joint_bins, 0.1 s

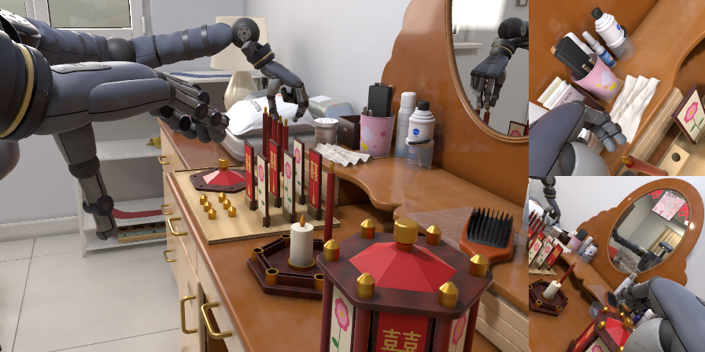R joints 78 109 -70 123 145 -42 -53, 401 -330 322, 34 37 -86, 58 64 50, 96, tips 15 -12 123, 21 106 124, 4 106 125, -13 107 122, -28 104 102. L joints 63 66 -50 74 79 -65 -6, 613 495 191, 0 0 -100, -99 14 0, 30, tips 15 -24 124, 23 -70 125, 6 -69 125, -10 -40 66, -21 -39 60. Torso joints 649. Base. Camera 464 -749 462, 7 94 -32, 100 -7 1

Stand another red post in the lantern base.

128 128 128 128 128 128 128 255 128 128 128 128 128 128 128 128 128 128 128 128 128 128 128 124 128 128 128 128 133 128 62 128 127 128 128 130 128 128 130 128 128 128 128 128 128 128 128 128 128 128
